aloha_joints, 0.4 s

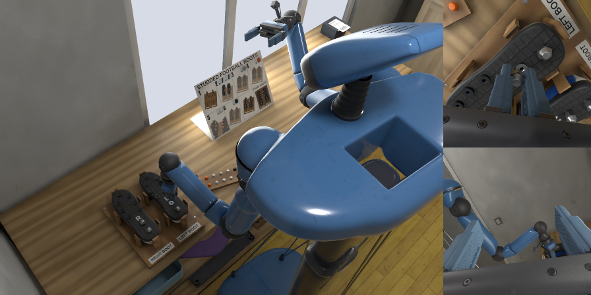R joints 17 47 80 117 -110 148, 565 -167 1445, -26 96 13, 93 29 -24, 94. L joints 14 3 107 0 -110 29, 432 305 963, -1 0 -100, -68 73 0, 17. Torso joints 809. Base. Camera -356 683 2388, 49 -38 -79, -57 -82 4
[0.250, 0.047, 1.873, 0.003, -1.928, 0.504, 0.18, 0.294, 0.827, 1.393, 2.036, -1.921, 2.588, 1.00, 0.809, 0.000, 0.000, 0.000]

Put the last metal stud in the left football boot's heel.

[0.271, 0.039, 1.823, -0.001, -1.868, 0.609, 0.00, 0.294, 0.827, 1.392, 2.036, -1.921, 2.588, 1.00, 0.809, 0.000, 0.000, 0.000]
